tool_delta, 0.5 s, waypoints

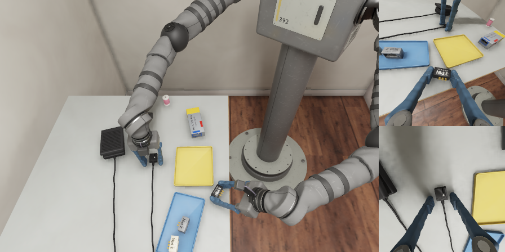R -212 829 461, 0 100 0, 100 0 4, 44. L 28 825 328, -67 62 41, 52 0 86, 44. Camera 1646, -7 80 59, 100 9 0

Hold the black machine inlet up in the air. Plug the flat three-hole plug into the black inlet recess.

R500501475500501512456 L513500490500500500490
